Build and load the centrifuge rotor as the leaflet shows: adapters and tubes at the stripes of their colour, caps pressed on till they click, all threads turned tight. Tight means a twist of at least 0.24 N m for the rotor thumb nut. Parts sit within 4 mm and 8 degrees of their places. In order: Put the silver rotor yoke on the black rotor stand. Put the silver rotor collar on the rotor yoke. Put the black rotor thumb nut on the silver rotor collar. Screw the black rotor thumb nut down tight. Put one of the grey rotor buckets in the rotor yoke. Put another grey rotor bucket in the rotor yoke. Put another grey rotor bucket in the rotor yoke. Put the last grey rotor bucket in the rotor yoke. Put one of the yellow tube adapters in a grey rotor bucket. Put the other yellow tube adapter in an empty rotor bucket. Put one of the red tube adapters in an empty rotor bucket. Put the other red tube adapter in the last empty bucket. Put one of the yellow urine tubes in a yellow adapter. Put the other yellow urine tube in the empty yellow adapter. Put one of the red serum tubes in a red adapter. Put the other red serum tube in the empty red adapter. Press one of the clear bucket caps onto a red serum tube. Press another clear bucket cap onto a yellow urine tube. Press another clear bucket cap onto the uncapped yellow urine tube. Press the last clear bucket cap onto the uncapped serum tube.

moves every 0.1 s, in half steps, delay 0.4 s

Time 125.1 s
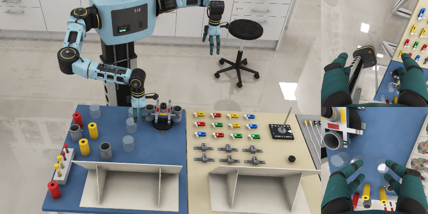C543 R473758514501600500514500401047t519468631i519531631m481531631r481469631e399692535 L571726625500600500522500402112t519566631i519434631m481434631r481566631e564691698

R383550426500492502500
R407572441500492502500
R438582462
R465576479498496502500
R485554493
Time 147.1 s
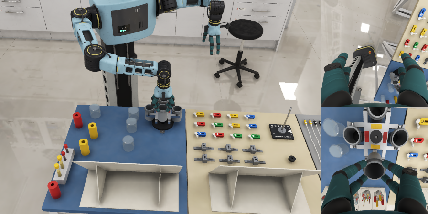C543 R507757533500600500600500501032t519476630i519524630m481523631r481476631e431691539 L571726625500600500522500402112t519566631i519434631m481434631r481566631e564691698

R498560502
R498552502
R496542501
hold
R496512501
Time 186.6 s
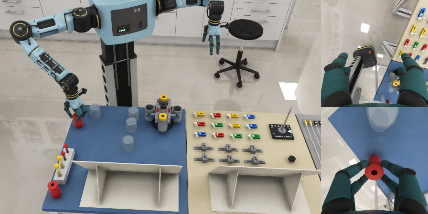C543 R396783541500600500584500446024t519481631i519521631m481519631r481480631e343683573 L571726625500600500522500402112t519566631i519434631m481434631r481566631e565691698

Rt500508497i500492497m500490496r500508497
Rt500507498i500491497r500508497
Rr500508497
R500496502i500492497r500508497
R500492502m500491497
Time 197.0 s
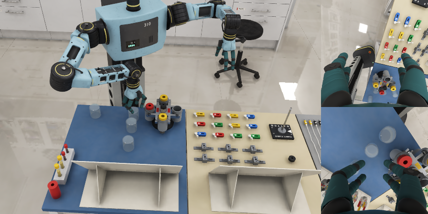C543 R467759531501600501578499563040t518472631i519528631m481528631r481472631e394687504 L585726590500600500522500402112t519566631i519434631m481434631r481566631e578691663

R381500383498564502500
R385502380498564502500
R388500374498566502500
R393500371500566502500
R398500368500564502500
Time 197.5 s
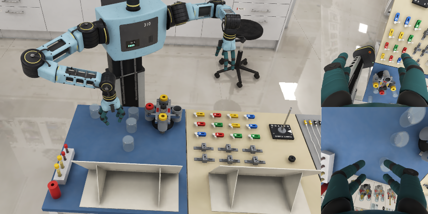C543 R443759509501600501597499526040t518472631i519528631m481528631r481472631e368684522 L585726590500600500522500402112t519566631i519434631m481434631r481566631e579691663

R402500367498564502500
R405500363498562502500
R407500363498560502500
R407500363498558502500e534498455
R409506364498554502500e544498447
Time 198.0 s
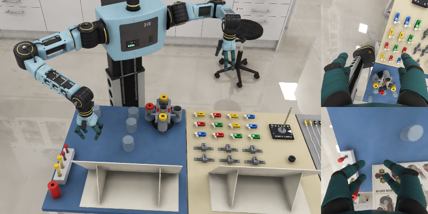C543 R422759483501600501598499482040t518472631i519528631m481528631r481472631e364683528 L585726590500600500522500402112t519566631i519434631m481434631r481566631e579691663

R410514366498552502500e560502438
R418534378497546504500
R429554396495540503500
R450568428495532503500
R467570457495522503500
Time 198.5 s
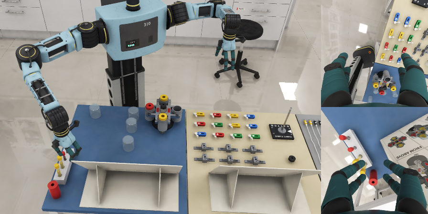C543 R404760456501600502583500445040t518472631i519528631m481528631r481472631e371683519 L585726590500600500522500402112t519566631i519434631m481434631r481566631e578691663

R483550481495514503500
R493528495
hold
hold
hold
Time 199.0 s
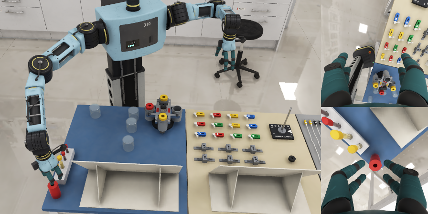C543 R393771439501600501568500427040t518472631i519528631m481528631r481472631e384689509 L585726589500600500522500402112t519566631i519434631m481434631r481566631e578691663

R500500502500500500500
hold
R498506500
R496518497
R497530495
R498540498
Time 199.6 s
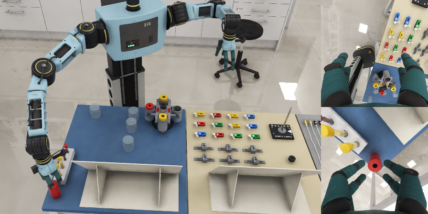C543 R392773438500600500566500425040t518472631i519528631m481528631r481472631e385689509 L585726590500600500522500402112t519566631i519434631m481434631r481566631e578691663

R498540500
R500536502
R500526502
hold
hold
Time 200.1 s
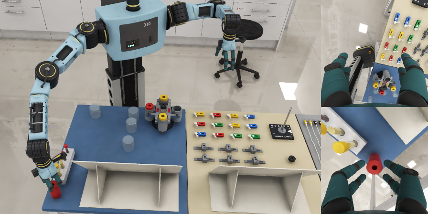C543 R392779437500600500567500425040t518472631i519528631m481528631r481472631e389693507 L585726589500600500522500402112t519566631i519434631m481434631r481566631e578691663

hold
hold
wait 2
R502498502
hold
hold
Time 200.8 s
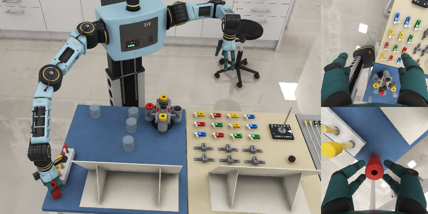C543 R392783437500600500566500425040t518472631i519528631m481528631r481472631e390695507 L585726590500600500522500402112t519566631i519434631m481434631r481566631e578691663

hold
Rt500505500i500494500m500495500r500505500
hold
Rt500505500
Rt500505500i500494500m500496500r500505500
Rt500505500i500494500m500496500r500505500
Rt500505500i500494500m500496500
Rt500505500i500494500m500496500r500505500
Rt500505500i500497500m500496500r500505500
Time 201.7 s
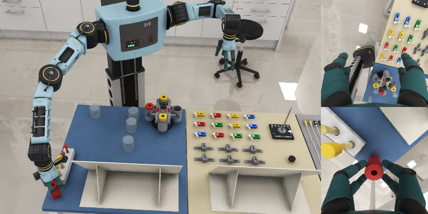C543 R392783437500600500566500425029t518477631i519522631m481524631r481476631e390695507 L585726590500600500522500402112t519566631i519434631m481434631r481566631e578691663

Rt500499500i500499499m500496500r500499500
Rt500503499i500494498m500496499r500504499
Rt500506498i500488496m500492497r500509497
Rt500507497
hold
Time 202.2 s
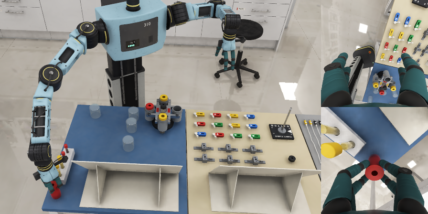C543 R392783437500600500566500425019t519483632i519518632m481519631r481481631e390695507 L585726590500600500522500402112t519566631i519434631m481434631r481566631e578691663

R499492504t500506498m500493498r500509497
R499486504
R500470502500498500500
R500450502500494498500
R500418502500488498500
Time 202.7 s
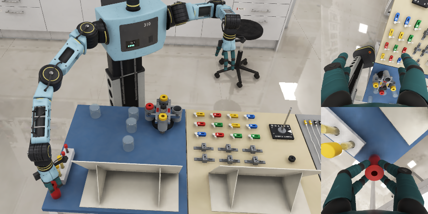C543 R392783437500600500566500425016t519484630i519515631m481518630r481482631e390695507 L585726589500600500522500402112t519566631i519434631m481434631r481566631e578691663

R501386504500480500500e456442517
R510362514500472500500t500506498i500489496m500490497r500511496e446434527
R523352529500466500500t500507497i500487495m500489496r500512495
R545364555502462500500t500508497r500513495
R569388577502460500500m500489496
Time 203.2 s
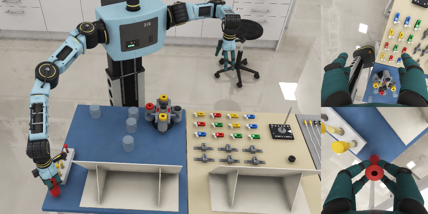C543 R392771437500600500570499429016t519484631i519515631m481518631r481482631e385689509 L585726589500600500522500402112t519566631i519434631m481434631r481566631e578691663

R590424599502458500500t499507498i500486495r500512496
R603456614502454500500
R610478621502452500500
R614492624502450498500
R613496626502450498500
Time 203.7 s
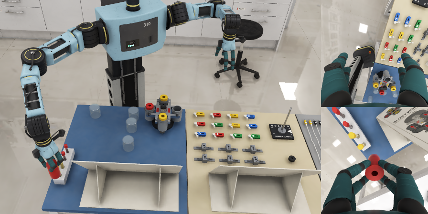C543 R400748445500600499585500447015t519485630i519515631m481518631r481483630e372680518 L585726590500600500522500402112t519566631i519434631m481434631r481566631e579691663

R613500626502448498500
R615500626502446498500
R615500626504446499500e523492476 Le500502500
R618500625504446499500
R618498621502444498500
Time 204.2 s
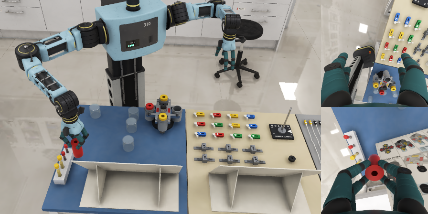C543 R422744469500600498597500477015t519484631i519515631m481518631r481483631e367680523 L585726590500600500522500402112t519566631i519434631m481434631r481566631e579691663

R621500617502444500500
R623500616502444498500
R628500610502446498500e609488426 Le500502500
R631500607502446498500e631488428
R634500603502446498500e646488435
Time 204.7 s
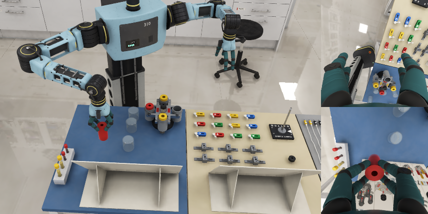C543 R445744493500600499599500514015t519484631i519515631m481518631r481483631e375679515 L585726590500600500522500402112t519566631i519434631m481434631r481566631e579691663

R636500602502448498500e661492444 Le502494500
R637500600502450498500
R639498598502450498500
R639500598500452498500
R639500598500454498500
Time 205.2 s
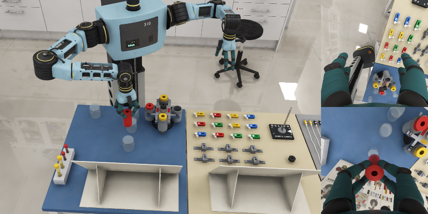C543 R471744513500600499587501550015t519484631i519515631m481518631r481483631e400677501 L585726590500600500522500402112t519566631i519434631m481434631r481566631e579692663

R639502598500456498500e669504530
R637504598502458498500
R629512594503462496500
R619522586501468496500
R590536567501474496500
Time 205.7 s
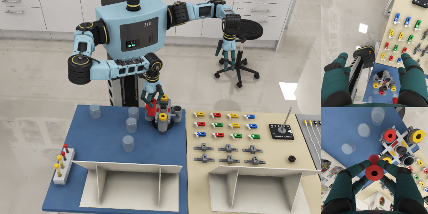C543 R499744532499600499566502575015t519484631i519515631m481518631r481483631e435678500 L585726590500600500522500402112t519566631i519434631m481434631r481566631e579691663

R561546547501482496500
R532536526501488496500
R512522514
R503508507
hold
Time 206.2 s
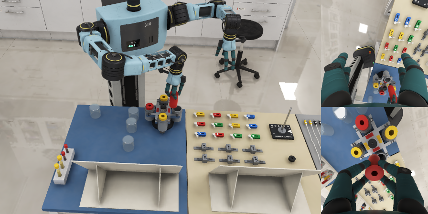C543 R523748548499600499547501588015t519484631i519515631m481518631r481483631e459682511 L585726590500600500522500402112t519566631i519434631m481434631r481566631e579691663

hold
hold
hold
hold
R494500499
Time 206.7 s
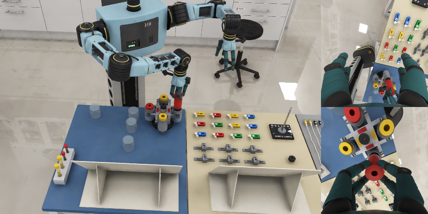C543 R526752551500600499543500590015t519484631i519515631m481518631r481483631e461683512 L585726590500600500522500402112t519566631i519434631m481434631r481566631e579691663

hold
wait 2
R498498502
hold
hold
R496514501502500500500
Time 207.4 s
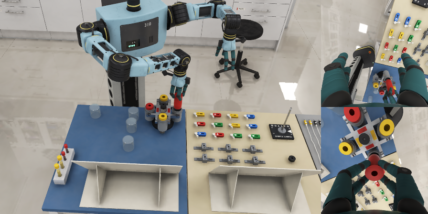C543 R526752550501600500543500590015t519484631i519515631m481518631r481483631e461684512 L585726590500600500522500402112t519566631i519434631m481434631r481566631e579691663

R494530501
R494544501
R496550499502500498500e503520505
R496554499
R498554502i501487495m501488496
R496554501
R496552501
R498544502
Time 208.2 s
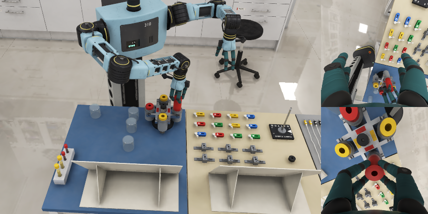C543 R526761550500600501544499590015t519484631i519515631m481518631r481483631e461687513 L585726590500600500522500402112t519566631i519434631m481434631r481566631e579691663

R498534502
R498520502
R498510502
hold
hold
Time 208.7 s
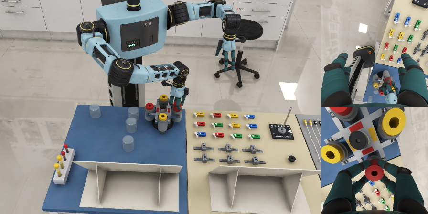C543 R526771550501600501543499590015t519484631i519515631m481517631r481482631e461692514 L585726590500600500522500402112t519566631i519434631m481434631r481566631e579690663

hold
Rt500505498i500490496m500491496r500509497
Rt500502499i500497499m500497499r500503499
Rt500499500i500501500m500501500r500499500
Rt500497500i500503500m500503500r500497500
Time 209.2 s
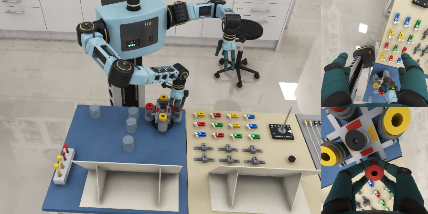C543 R526772551501600501543498590015t519484631i519515631m481517630r481482631e461693514 L585726590500600500522500402112t519566631i519434631m481434631r481566631e579690663

Rt500495500i500505500m500505500r500495500
R496502499t500492500i500510500m500507500r500492500
Rt500492501i500510500m500507501r500491501
Rt500494501i500506500m500502501r500491502
R496496499t500499500i500501500r500498501
R496478501m500499500r500502500
R498460502
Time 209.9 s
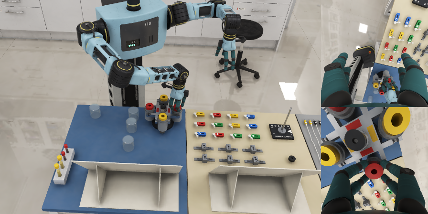C543 R526772551501600501543498590032t519476631i519524631m481525631r481476630e461693514 L585726590500600500522500402112t519566631i519434631m481434631r481566631e579690663

R498462502
R498476502
hold
hold
hold
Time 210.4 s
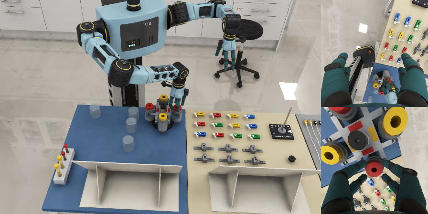C543 R526768551501600501543498590034t519475631i519525631m481525631r481475631e461691513 L585726590500600500522500402112t519566631i519434631m481434631r481566631e579690663

R489478494500502500500t500504500i500496500m500496500r500504500
R474460485500504500500t500508498i500487496m500487496r500513496
R446448462500508500500t500503500i500497500m500497500r500503500e448464460
R415454440500510500500t500509497i500485495m500484495r500515495e418458447
R390468421500514502500t500498502i500504502m500504502r500497502e387464439
R374480410500516502500t500498501m500504501e366476443
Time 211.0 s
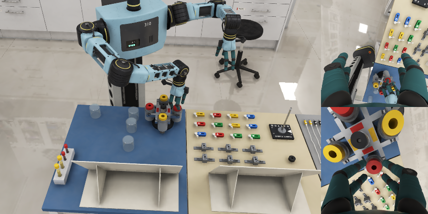C543 R525765550501600501544498590030t519477631i519523631m481523631r481477631e459689512 L585726590500600500522500402112t519566631i519434631m481434631r481566631e579690663

R365490405500518502500m500508502e352480453
R361496402500520502500i500504501r500496501e344480466
R361500402500520502500
R361500402500522502500
R362500400499522504500
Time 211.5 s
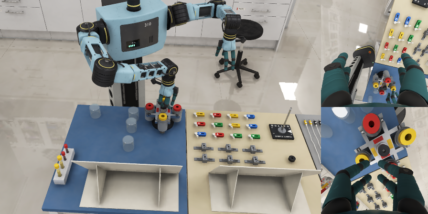C543 R507758537502600501551498586023t519480631i519519631m481518631r481482631e437683501 L585726590500600500522500402112t519566631i519434631m481434631r481566631e579691663

R360500400499524504500
R359502402499524504500e351494540
R359502402500524502500e359494552
R361500402500524502500e374496559
R361500402500524502500e387500565
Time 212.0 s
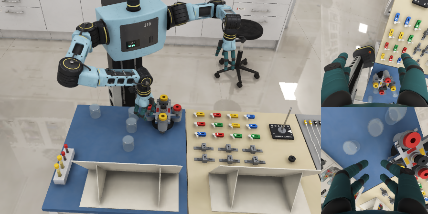C543 R480758517502600501563498578026t519479631i519521631m481521631r481479631e405681500 L585726590500600500522500402112t519566631i519434631m481434631r481566631e578691663

R361502402500524502500e400504567
R360502400500524502500e417506564
R360500400497524504500e432506561
R360500400497522504500e446506553
R359500402497522504500e460504544
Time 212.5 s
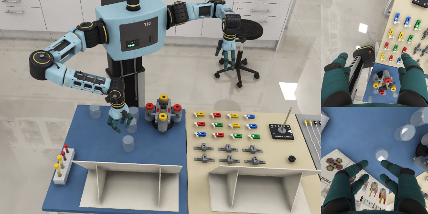C543 R453758497502600501575498566026t519479631i519521631m481521631r481479631e379680512 L585726590500600500522500402112t519566631i519434631m481434631r481566631e578691663

R359500402500520502500
R359502402500520502500
R361504402500520502500
R367512405498518502500
R379522413498516502500
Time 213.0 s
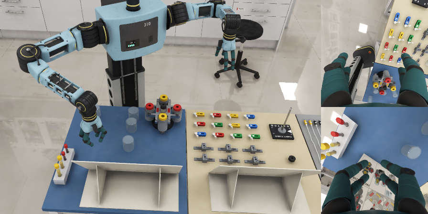C543 R423758474501600500585499553026t519479631i519521631m481521631r481479631e367681523 L585726590500600500522500402112t519566631i519434631m481434631r481566631e579691663

R406538434
R435546456497508504500
R463538477
R481522491
hold
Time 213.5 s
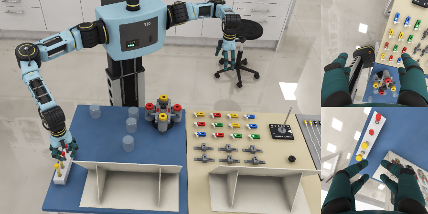C543 R399761456502600501590498543026t519479631i519521631m481521631r481479631e368682522 L585726590500600500522500402112t519566631i519434631m481434631r481566631e578690663

hold
hold
hold
hold
hold
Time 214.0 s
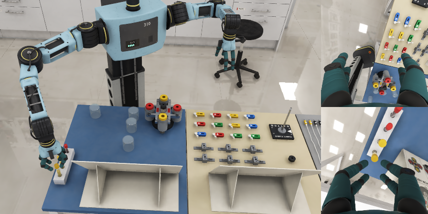C543 R394766453500600500591500541026t519479631i519521631m481521631r481479631e370683520 L585726590500600500522500402112t519566631i519434631m481434631r481566631e578690663

R502498502
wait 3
R502512500
R504526501
R502540500
R502544500
R502542500e515504486
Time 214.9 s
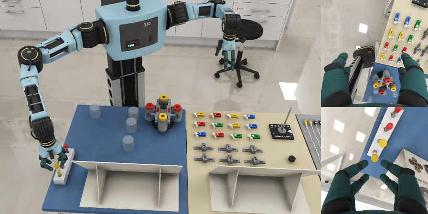C543 R394766453500600500591500541026t519479631i519521631m481521631r481479631e370683520 L585726590500600500522500402112t519566631i519434631m481434631r481566631e578690663

R500534502e515500484
R500520502e510498492
Re505500495
R500502502
R500500502
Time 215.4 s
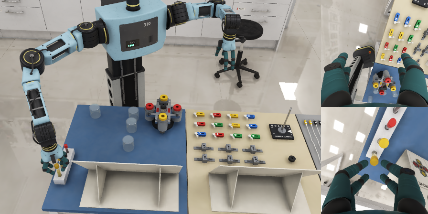C543 R395774453500600500591500541026t519479631i519521631m481521631r481479631e373684517 L585726589500600500522500402112t519566631i519434631m481434631r481566631e578691663

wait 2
Rt500504500i500494500m500496500r500505500
hold
Rt500504500m500496500r500505500
Rt500504500i500494500m500496500r500505500
Rt499500500i500499500m500496500r500505500
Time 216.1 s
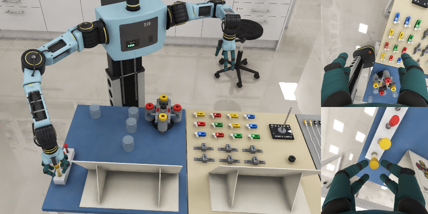C543 R395776453500600500591500541025t519480631i519520631m481520631r481480631e373684517 L585726590500600500522500402112t519566631i519434631m481434631r481566631e578691663

Rt500499500m500496500r500505500
Rm500496500r500505500
Rm500496500r500505500
Rm500496500r500505500
Rm500496500r500505500
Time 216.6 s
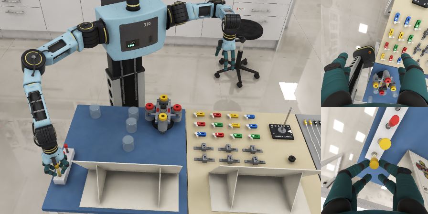C543 R395776453500600500591500541018t518482631i519516632m481514631r481488631e373684517 L585726590500600500522500402112t519566631i519434631m481434631r481566631e578691663

Rm500496500r500504500
Rm500496500
Rt500501500i500498499m500499500
Rt500504499i500492498m500495498r500506497
Rt500508497i500488495m500491495r500511494
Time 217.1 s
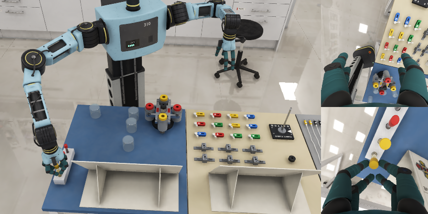C543 R395776453500600500591500541018t519482631i519516632m481509631r481494631e373684517 L585726590500600500522500402112t519566631i519434631m481434631r481566631e578691663

Rt500509497i500486495m500488494r500513493
R500496502
R500492502i500487495r500512494
R500478502
R500462502
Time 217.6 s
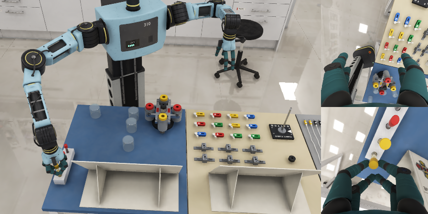C543 R395776453500600500591500541015t519483631i519514631m481507630r481496630e373684517 L585726590500600500522500402112t519566631i519434631m481434631r481566631e578691663

R508440510500496498500
R527416521500490498500
R556410540500478500500
R588420565500468500500
R613440583500458500500
